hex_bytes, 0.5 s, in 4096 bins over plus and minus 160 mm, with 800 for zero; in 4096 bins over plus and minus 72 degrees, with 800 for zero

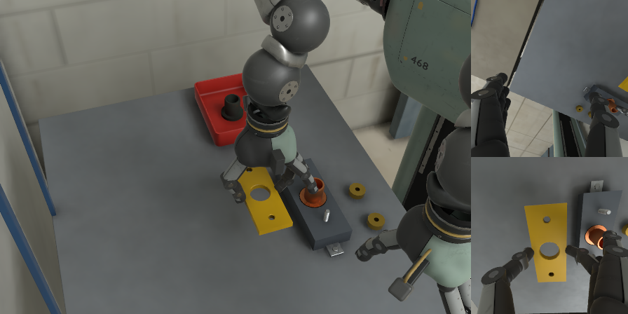R 53 696 561, -1 100 -1, 94 1 33, 50, tips 0 -35 145, 23 88 141, 0 33 146, -23 84 143. L 229 602 329, 0 100 0, -68 0 73, 126, tips 0 76 145, 23 -74 147, 0 -74 147, -23 -74 147. Base. Camera 785, 1 74 67, 100 -2 0

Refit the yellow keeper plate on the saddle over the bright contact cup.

7F8BC57DC800800800B9C8008008008007BA81E8008008008007EE802800800800800800800000800800800800800800800800800800800800800800800
